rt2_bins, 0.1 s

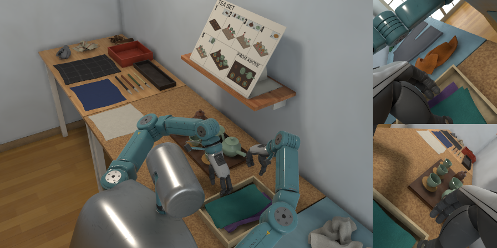R 662 42 143, 0 0 -100, 8 100 0, 44, tips 15 17 124, 21 77 125, 4 76 126. L 477 57 142, 0 0 -100, 8 100 0, 45, tips 15 -17 125, 21 -76 126, 4 -77 126. Base. Camera -187 -598 1098, 50 64 -59, 79 -61 1

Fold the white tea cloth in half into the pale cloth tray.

0 128 128 128 128 128 128 137 128 128 128 128 128 128 128 128 128 128 128 128 128 128 128 135 128 128 128 128 128 128 128 128 128 128 129 128
